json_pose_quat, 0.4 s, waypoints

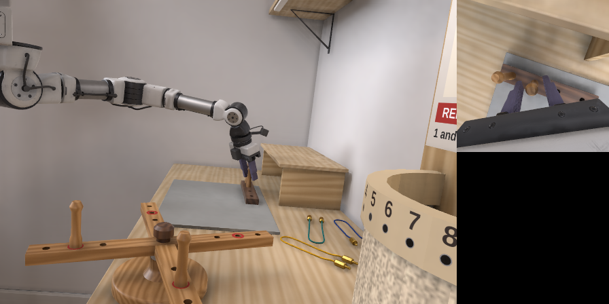R 933 -102 70, 38 1 -93, 3 -100 0, 38. Base. Camera 247 -1033 331, 53 83 -16, 85 -52 9
{"arm": {"position": [0.933, -0.102, 0.070], "rotation": [0.005, -0.981, -0.013, -0.192], "gripper": 0.038}, "base": [0.000, 0.000, 0.000]}

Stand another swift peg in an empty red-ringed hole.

{"arm": {"gripper": 0.000}}
